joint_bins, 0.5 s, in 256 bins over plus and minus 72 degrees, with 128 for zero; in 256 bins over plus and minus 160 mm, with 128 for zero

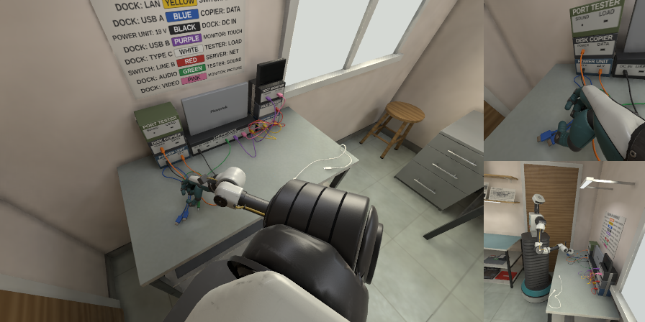R joints -18 30 117 41 -39 45, 414 -252 865, 27 67 -69, 93 -37 0, 13, tips 17 27 106, 17 67 107, 7 43 74, -10 40 66, -21 39 59. Torso joints 396. Base. Head -56 48. Camera 39 -70 1496, 36 -55 -75, -83 -56 1

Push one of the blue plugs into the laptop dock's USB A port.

128 131 129 133 127 122 35 128 128 128 128 128 128 128 128 128 128 128 128 128 128 128 128 128 128 128 128 128
